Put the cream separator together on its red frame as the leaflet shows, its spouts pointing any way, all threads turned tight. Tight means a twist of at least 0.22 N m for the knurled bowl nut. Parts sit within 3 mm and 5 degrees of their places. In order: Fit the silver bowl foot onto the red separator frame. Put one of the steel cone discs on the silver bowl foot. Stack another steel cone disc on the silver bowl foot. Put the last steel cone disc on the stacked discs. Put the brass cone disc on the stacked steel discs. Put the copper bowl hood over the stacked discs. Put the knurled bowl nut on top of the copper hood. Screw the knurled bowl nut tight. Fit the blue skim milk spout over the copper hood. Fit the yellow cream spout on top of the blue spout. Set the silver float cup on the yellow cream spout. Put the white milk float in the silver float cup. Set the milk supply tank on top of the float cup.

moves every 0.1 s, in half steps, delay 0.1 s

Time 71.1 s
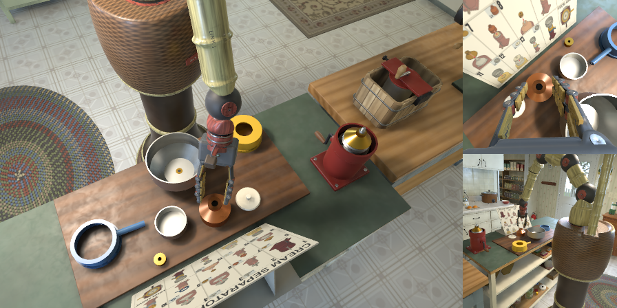C558 R488692339492590458402500519058e472537413

hold
R501516502
R503534503
R503540505
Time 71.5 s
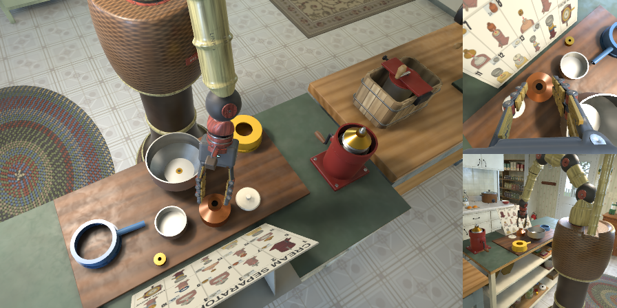C558 R489697339492590458402500519058e473541412

R501530504500500500500
R499516504
hold
hold
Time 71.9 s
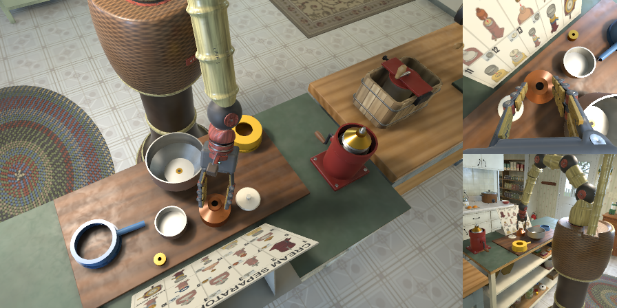C558 R489701339492591459402500519058e473545411

hold
R499496504500500500460
R499498504500500500460
R499498504500500500460
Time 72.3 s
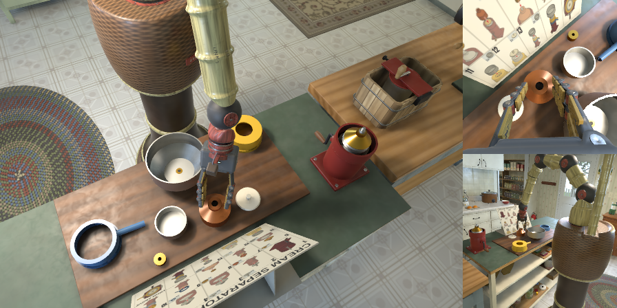C558 R489701339492591459402500519058e473545411

hold
hold
R499496504498500500460
R499496504498500500460
